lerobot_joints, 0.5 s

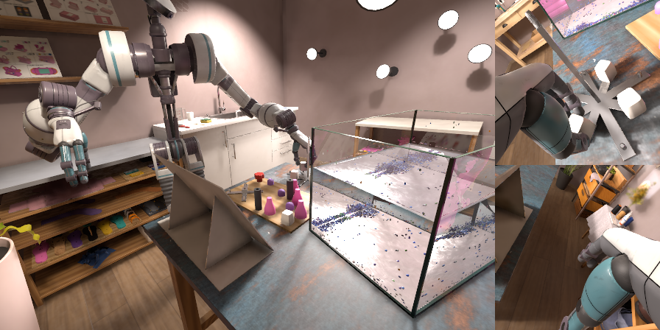R joints -3 44 14 140 38 -87 25, 447 -362 252, 0 0 -100, 100 0 0, 119, tips 21 -14 152, 30 130 154, 6 130 155. L joints -25 44 20 119 27 -57 35, 409 551 58, 0 -1 -100, -92 -38 0, 29, tips 21 -30 153, 31 -80 155, 6 -79 155. Torso joints 554. Camera 1262 -199 470, -84 42 -34, 47 88 -7
{"right_j1.pos": -2.6, "right_j2.pos": 44.3, "right_j3.pos": 13.6, "right_j4.pos": 140.2, "right_j5.pos": 38.2, "right_j6.pos": -86.9, "right_j7.pos": 25.4, "right_grip.pos": 100, "right_thumb_x.pos": 21.3, "right_thumb_y.pos": -13.6, "right_thumb_z.pos": 151.9, "right_index_x.pos": 29.9, "right_index_y.pos": 129.6, "right_index_z.pos": 153.6, "right_middle_x.pos": 5.7, "right_middle_y.pos": 130.3, "right_middle_z.pos": 154.5, "left_j1.pos": -24.5, "left_j2.pos": 44.2, "left_j3.pos": 20.0, "left_j4.pos": 118.5, "left_j5.pos": 27.2, "left_j6.pos": -57.4, "left_j7.pos": 35.4, "left_grip.pos": 24, "left_thumb_x.pos": 21.3, "left_thumb_y.pos": -30.1, "left_thumb_z.pos": 153.2, "left_index_x.pos": 30.7, "left_index_y.pos": -79.9, "left_index_z.pos": 154.7, "left_middle_x.pos": 5.8, "left_middle_y.pos": -78.7, "left_middle_z.pos": 154.9, "t1.pos": 553.9}

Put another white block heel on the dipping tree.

{"right_j1.pos": -2.6, "right_j2.pos": 44.3, "right_j3.pos": 13.7, "right_j4.pos": 140.2, "right_j5.pos": 38.2, "right_j6.pos": -86.9, "right_j7.pos": 25.4, "right_grip.pos": 100, "right_thumb_x.pos": 21.2, "right_thumb_y.pos": -13.5, "right_thumb_z.pos": 151.9, "right_index_x.pos": 30.0, "right_index_y.pos": 129.5, "right_index_z.pos": 153.6, "right_middle_x.pos": 5.7, "right_middle_y.pos": 130.2, "right_middle_z.pos": 154.5, "left_j1.pos": -24.4, "left_j2.pos": 43.8, "left_j3.pos": 19.5, "left_j4.pos": 117.8, "left_j5.pos": 26.7, "left_j6.pos": -56.6, "left_j7.pos": 35.2, "left_grip.pos": 12, "left_thumb_x.pos": 22.5, "left_thumb_y.pos": -47.3, "left_thumb_z.pos": 149.5, "left_index_x.pos": 29.7, "left_index_y.pos": -69.4, "left_index_z.pos": 151.6, "left_middle_x.pos": 6.1, "left_middle_y.pos": -72.5, "left_middle_z.pos": 152.6, "t1.pos": 553.9}
